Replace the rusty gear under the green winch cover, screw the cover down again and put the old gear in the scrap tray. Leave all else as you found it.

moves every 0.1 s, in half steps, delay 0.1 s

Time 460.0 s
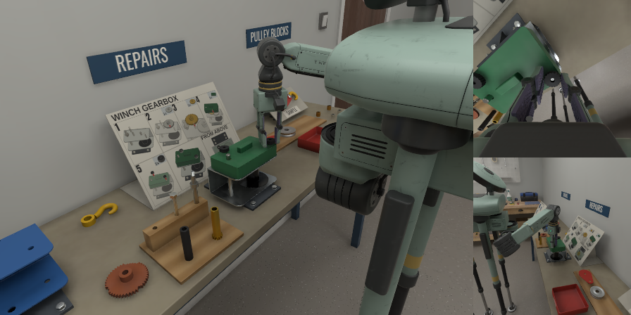C528 R519592459499600500597501523031e606555453

hold
R497500500500544500500e506468481
R497500500500590500500
R499500501500612500500e507452468
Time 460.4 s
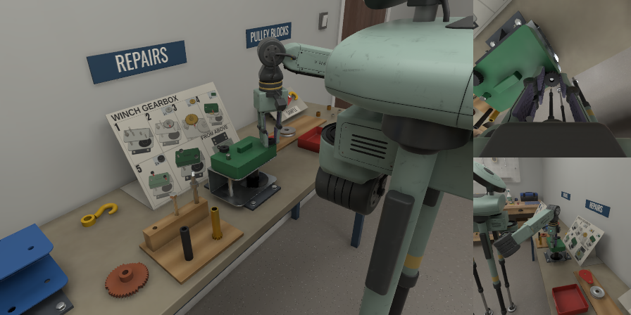C528 R519592459500600500598500520026e606554452

R499500501500612500500e503476484
R499500501500612500500e501492496
R499500501500610500500e499504504
R499500501500612500500e500508506
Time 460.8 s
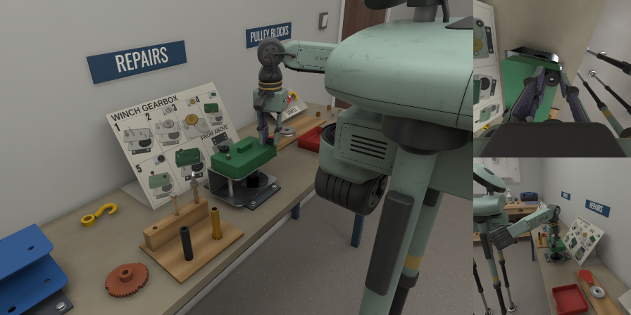C528 R519592459500600500588500452026e607547448

R500500500500612500500e500500500
R500500500500612500500e501498499
R500500500500610500500e502508504
R500500500500592500500e501498499
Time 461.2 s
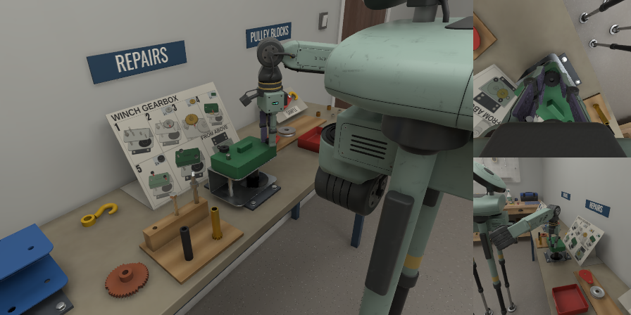C528 R519592459500600500516500401026e607548448

R500500500500576500500e503500500
R500500500501568501500e503502500
R500500500501566501500
R500500500500566500500e501498499
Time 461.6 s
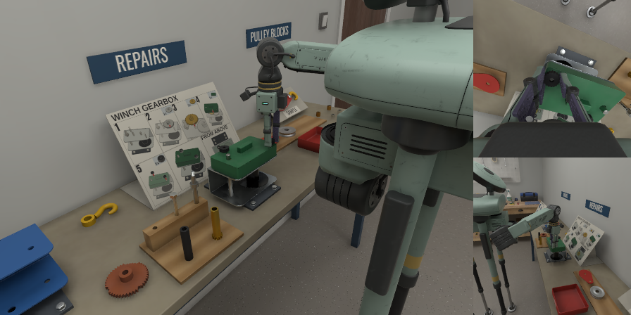C528 R519592460500600500458500409026e607548449

R500500500500566500500e503506503
R501500499500566500500e500514508
R501500499499564501500
R500500500500492500500e500496497
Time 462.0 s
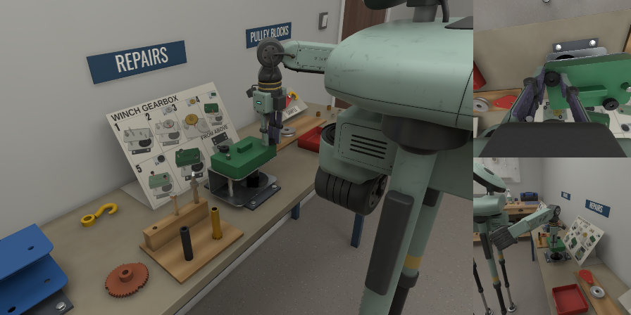C528 R519592460500600501421500438026e607548449

Re499498499
hold
hold
hold
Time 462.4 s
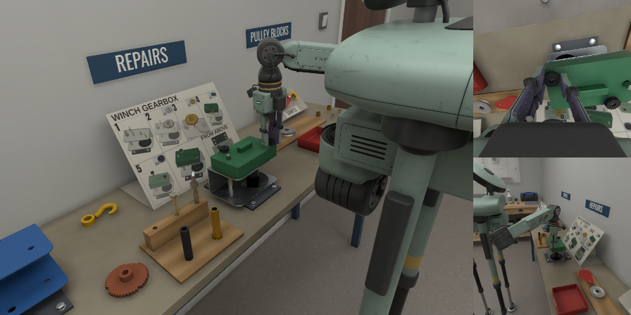C528 R519592460500600500423500436026e607548448

R500500500500498500513
hold
R500498500
hold
hold
